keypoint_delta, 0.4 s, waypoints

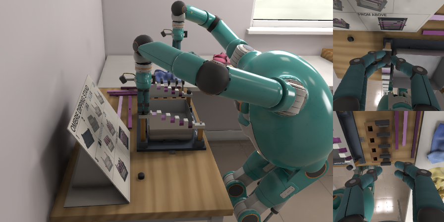R 63 420 1470, 0 100 0, -8 0 100, 27, tips 0 -23 145, 12 21 147, -12 21 147. L -74 481 988, -2 100 -3, -8 3 100, 8, tips 0 12 143, 12 -14 146, -12 -13 145. Base. Camera 648, 1 44 90, 100 -3 0

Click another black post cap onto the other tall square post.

R498500500501500495501500504t500501500i500499500m500500500 L499496498503500492501500509t500469481i500528486m500526487 B500500500
